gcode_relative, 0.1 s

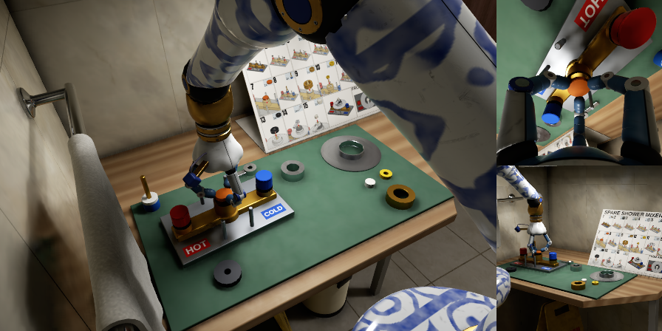R 555 126 79, 0 0 -100, 99 14 0, 29, tips 0 -24 133, 20 11 133, -19 11 132. Camera 76 300 566, 69 -34 -64, -48 -87 -6

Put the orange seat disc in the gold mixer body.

G91 G1 X-0.2 Y0.0 Z-2.0 A0.0 B0.0 C0.0 S14.4
